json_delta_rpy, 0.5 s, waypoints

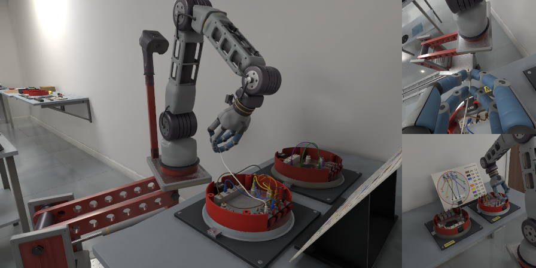R 353 -314 156, -25 54 -81, 96 6 -26, 1, tips 18 -8 147, 18 9 147, -18 5 147, -18 -5 147. Base. Camera 23 -1037 414, 34 90 -27, 93 -36 -2

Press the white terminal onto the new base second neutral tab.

{"arm": {"position": {"x": -1.9, "y": 8.8, "z": -26.8}, "rotation": {"roll": 19.1, "pitch": -6.1, "yaw": -4.5}, "grip": 0.00, "thumb": {"thumb_x": 0.0, "thumb_y": 8.3, "thumb_z": -3.5}, "index": {"index_x": 0.0, "index_y": -12.9, "index_z": -5.4}, "middle": {"middle_x": 0.0, "middle_y": -14.5, "middle_z": -7.0}, "ring": {"ring_x": 0.0, "ring_y": 13.0, "ring_z": -6.0}}}
